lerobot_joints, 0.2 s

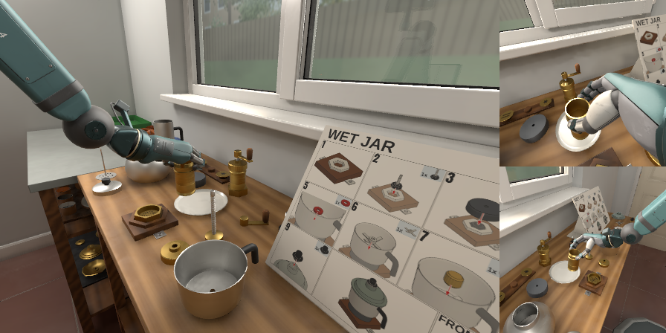R joints -4 10 139 -27 62, 564 69 927, 49 56 -67, 75 -66 0, 43, tips 15 16 124, 24 74 125, 7 75 125. Torso joints 530. Base. Camera 299 -480 1152, 62 70 -36, 75 -66 2
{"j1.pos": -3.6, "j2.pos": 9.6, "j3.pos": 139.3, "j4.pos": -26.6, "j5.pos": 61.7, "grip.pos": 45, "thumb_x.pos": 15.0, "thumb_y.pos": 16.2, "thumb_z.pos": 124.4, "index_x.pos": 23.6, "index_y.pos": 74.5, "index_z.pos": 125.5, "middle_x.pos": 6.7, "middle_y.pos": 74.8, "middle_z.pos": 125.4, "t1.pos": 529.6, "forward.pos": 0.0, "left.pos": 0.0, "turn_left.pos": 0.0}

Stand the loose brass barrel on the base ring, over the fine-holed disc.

{"j1.pos": -3.6, "j2.pos": 9.4, "j3.pos": 139.4, "j4.pos": -26.6, "j5.pos": 61.7, "grip.pos": 30, "thumb_x.pos": 17.9, "thumb_y.pos": 37.1, "thumb_z.pos": 120.4, "index_x.pos": 22.7, "index_y.pos": 63.7, "index_z.pos": 123.3, "middle_x.pos": 6.3, "middle_y.pos": 65.8, "middle_z.pos": 123.1, "t1.pos": 529.7, "forward.pos": -32.1, "left.pos": 0.0, "turn_left.pos": 0.0}
